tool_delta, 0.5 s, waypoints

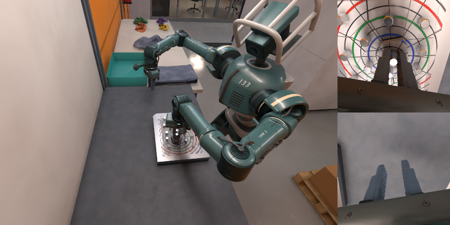R -69 569 840, -1 100 -1, -49 1 87, 26. L 76 624 520, 0 100 1, -99 0 11, 13. Base. Camera 693, 4 68 74, 100 -6 0

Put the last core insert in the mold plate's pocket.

R500500500 L499501506500500500487
